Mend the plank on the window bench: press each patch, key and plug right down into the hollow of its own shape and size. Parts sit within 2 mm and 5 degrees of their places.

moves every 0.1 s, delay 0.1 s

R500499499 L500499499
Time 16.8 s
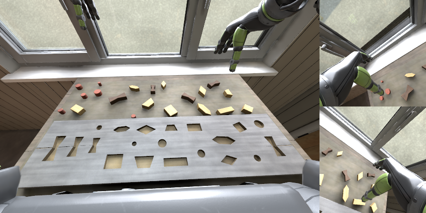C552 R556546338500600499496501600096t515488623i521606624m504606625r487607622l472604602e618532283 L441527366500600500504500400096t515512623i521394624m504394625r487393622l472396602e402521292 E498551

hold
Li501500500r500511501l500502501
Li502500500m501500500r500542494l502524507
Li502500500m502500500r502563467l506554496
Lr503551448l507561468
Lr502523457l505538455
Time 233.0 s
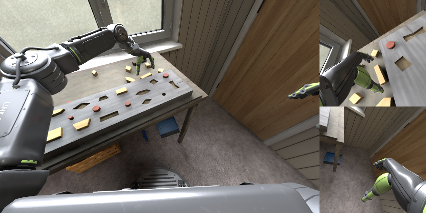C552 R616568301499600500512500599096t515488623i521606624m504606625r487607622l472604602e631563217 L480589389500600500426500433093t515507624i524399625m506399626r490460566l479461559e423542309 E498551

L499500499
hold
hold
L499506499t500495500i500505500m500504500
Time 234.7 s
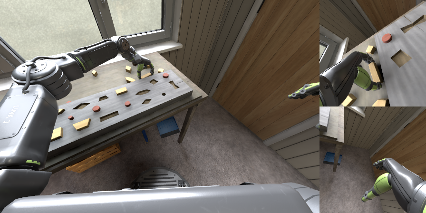C552 R616568301500600500512500599096t515488623i521606624m504606625r487607622l472604602e631563217 L480599389500600500425500434070t515495625i523411626m506411625r490460565l479461558e422548310 E498551

L499476498r500500497l501499498
L498467496r500500497l500500498
L494465486500501500500r500500497l500500498
L488469474499502500500
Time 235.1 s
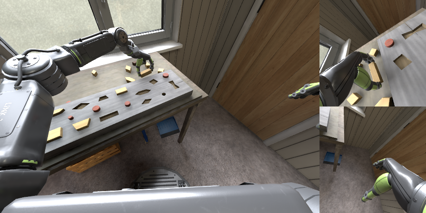C552 R616568301499600500512500599096t515488623i521606624m504606625r487607622l472604602e631563218 L480589389500600501425500434068t515494625i524411626m506411625r490460561l479460555e422542309 E498551

L482477462499503500500r500499497l500499498e462482480
L480487453500504500500e455487474
L478495447500504500500e453493470
L477499445499505500500t503464494r500499499l500499498e456498468
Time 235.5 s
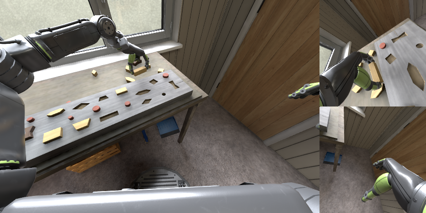C552 R615568301499600500512500599096t515488623i521606624m504606625r487607622l472604602e631563218 L473579373500600501422500437068t515494625i524411626m506411625r490459558l479460553e406535301 E498551

L477500445499505499500e459499465
L477502445499505499500
L477501446499505500500r499499499
L477501446499505500500
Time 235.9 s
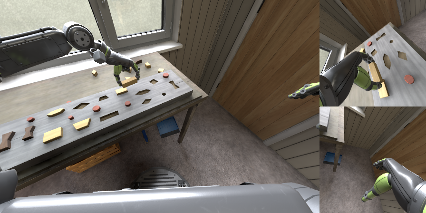C552 R616568301499600500512500599096t515488623i521606624m504606625r487607622l472604602e631563218 L464579349500600501418501442068t516494625i524411626m506411625r490458557l478459551e388535285 E498551

L477501447499505500500
L477502449499504500500
L480504454499504500500e479510459
L483507460499504500500e484509463
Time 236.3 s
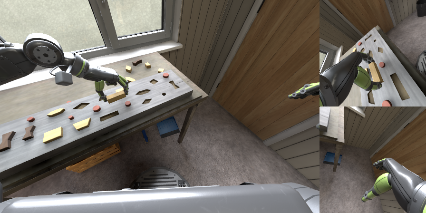C552 R616568301499600500512500599096t515488623i521606624m504606625r487607622l472604602e631563218 L454580326500600501415501448068t516494625i524411626m506411625r490458556l478459551e375540267 E498551

L488510472499503500500
L492511484
L496510494
L499506499
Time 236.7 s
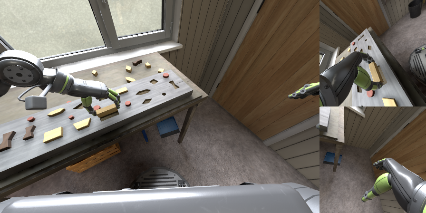C552 R616568301500600500512500599096t515488623i521606624m504606625r487607622l472604602e632563218 L449584313500600500413500451068t516494625i524411626m506411625r490458556l478459551e370544255 E498551

L500503501
hold
hold
hold
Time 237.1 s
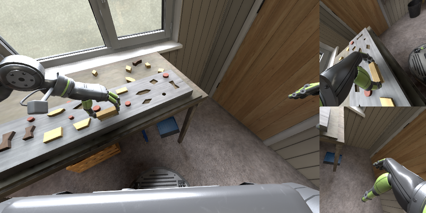C552 R616568301500600500512500599096t515488623i521606624m504606625r487607622l472604602e631563218 L449586313500600500413500451068t516494625i524411626m506411625r490458556l478459551e370545254 E498551

hold
hold
L500500501
L500500502
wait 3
L499503500501500499500
